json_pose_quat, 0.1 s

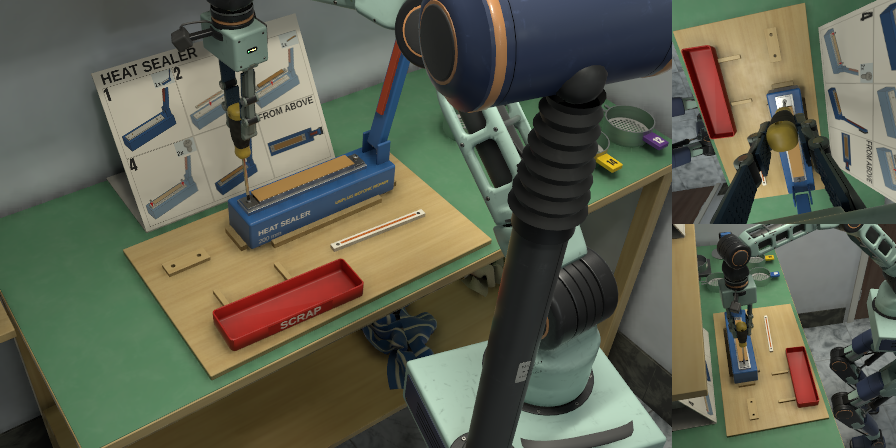R 561 275 1017, 0 -1 -100, 94 34 0, 31. Camera -561 508 1806, 70 -25 -66, -32 -95 2
{"arm": {"position": [0.561, 0.275, 1.017], "rotation": [0.004, 0.575, 0.818, -0.004], "gripper": 0.031}}

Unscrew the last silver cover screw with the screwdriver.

{"arm": {"position": [0.559, 0.274, 1.015], "rotation": [-0.001, 0.359, 0.933, -0.002], "gripper": 0.000}}
